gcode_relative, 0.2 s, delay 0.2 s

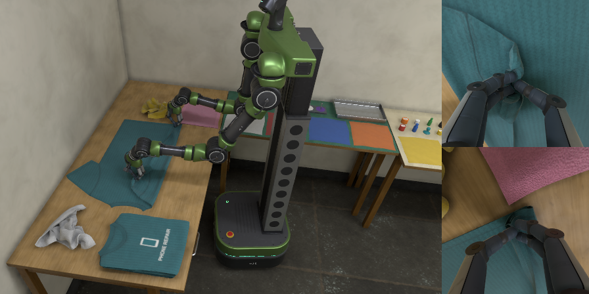R 498 -314 792, 0 0 -100, -88 47 0, 0, tips 0 -5 141, 12 8 145, -12 7 144. L 673 155 803, 0 0 -100, 90 -44 0, 0, tips 0 6 141, 12 -7 144, -12 -7 144. Base. Camera 360 1441 2113, -7 -76 -65, -100 5 5

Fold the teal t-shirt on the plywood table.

T1 G91 G1 X0.0 Y0.0 Z0.0 A0.0 B0.0 C0.0 S0.4
